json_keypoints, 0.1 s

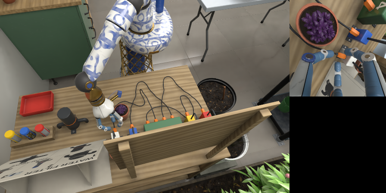R 616 -262 72, 30 21 -93, 96 -6 29, 33, tips 0 -19 144, 23 14 147, -23 13 147. Base. Camera 955 -206 818, -51 13 -85, 25 97 0
{"arm": {"points": [580.3, -287.3, 183.8, 590.7, -260.6, 64.3, 641.1, -263.8, 79.6], "thumb": [0.0, -19.3, 144.1], "index": [23.3, 13.7, 146.7], "middle": [-23.3, 13.3, 146.7]}, "base": [0.0, 0.0, 0.000]}

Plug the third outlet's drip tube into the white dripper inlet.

{"arm": {"points": [571.4, -281.6, 226.0, 560.2, -259.5, 100.8, 644.1, -263.3, 122.8], "thumb": [0.0, -40.7, 146.3], "index": [38.4, 22.3, 146.8], "middle": [-38.9, 22.4, 146.8]}}
